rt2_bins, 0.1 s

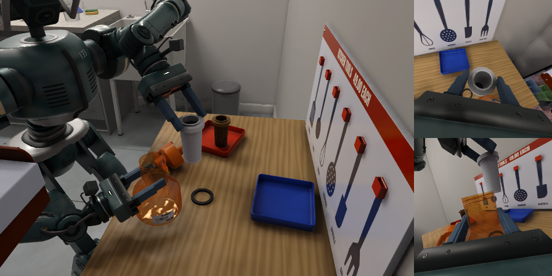R 486 -101 125, 45 86 23, 89 -46 -1, 62. L 561 -46 276, 74 -15 -66, -21 -98 -1, 61. Base. Camera 880 -526 604, -42 72 -55, 87 49 -1

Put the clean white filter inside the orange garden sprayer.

0 128 128 128 128 128 128 173 115 118 133 128 128 128 136 128 128 128
